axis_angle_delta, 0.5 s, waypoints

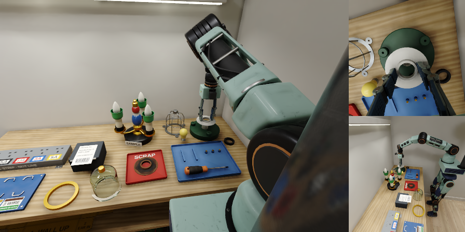R 660 -109 114, -1 0 -100, 1 -100 0, 51. Base. Camera -87 187 580, 85 -13 -51, -14 -99 2

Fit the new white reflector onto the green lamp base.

position: 1.5 -0.6 -1.2; rotation: -0.26 -0.85 0.45 0.8; gripper: 4.6
base: 0.0 0.0 0.0
